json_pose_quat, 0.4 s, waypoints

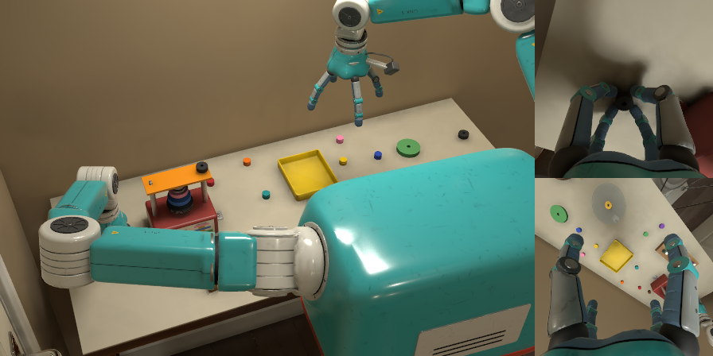R 419 12 305, 0 0 -100, 0 100 0, 126, tips 0 -73 123, 72 0 123, 0 72 123, -72 0 123. L 399 524 13, 0 -1 -100, 100 -8 0, 29, tips 0 21 123, 21 0 122, 0 -21 123, -21 0 123. Base. Camera -634 479 1230, 68 -19 -71, -28 -96 0
{"right": {"position": [0.419, 0.012, 0.305], "rotation": [0.001, 0.000, -1.000, 0.000], "gripper": 0.126, "thumb": [0.000, -0.073, 0.123], "index": [0.072, 0.000, 0.123], "middle": [0.000, 0.072, 0.123], "ring": [-0.072, 0.000, 0.123]}, "left": {"position": [0.399, 0.524, 0.013], "rotation": [0.003, 0.735, 0.678, -0.004], "gripper": 0.029, "thumb": [0.000, 0.021, 0.123], "index": [0.021, 0.000, 0.122], "middle": [0.000, -0.021, 0.123], "ring": [-0.021, 0.000, 0.123]}, "base": [0.000, 0.000, 0.000]}

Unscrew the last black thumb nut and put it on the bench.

{"left": {"position": [0.400, 0.520, 0.083], "rotation": [0.003, 0.843, 0.537, -0.004], "gripper": 0.032, "thumb": [0.000, 0.022, 0.123], "index": [0.023, 0.000, 0.123], "middle": [0.000, -0.023, 0.123], "ring": [-0.023, 0.000, 0.123]}}
